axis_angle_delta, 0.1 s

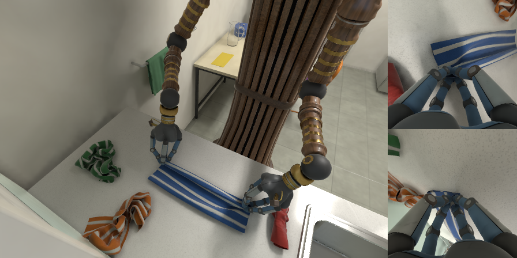R 633 -151 945, 47 21 -86, -61 78 -15, 4, tips 0 -15 180, 12 1 182, -2 9 182, -14 -5 179. L 585 244 945, 48 -41 -78, 48 -62 62, 4, tips 0 11 178, 11 0 182, -5 -12 181, -15 2 182. Camera 936 250 1701, -53 -40 -75, -61 79 0

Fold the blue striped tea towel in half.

right position: -0.2 -0.1 0.5; rotation: -0.38 0.91 0.16 0.1; gripper: 5.3; thumb: 0.0 -2.1 -0.1; index: 2.6 -0.1 -0.3; middle: 0.2 3.1 -0.4; ring: -2.4 0.6 -0.1
left position: -0.3 0.1 0.4; rotation: 0.88 0.47 -0.01 0.1; gripper: 5.2; thumb: 0.0 2.6 0.1; index: 2.8 0.0 -0.4; middle: 0.6 -2.7 -0.2; ring: -2.5 -0.2 -0.2
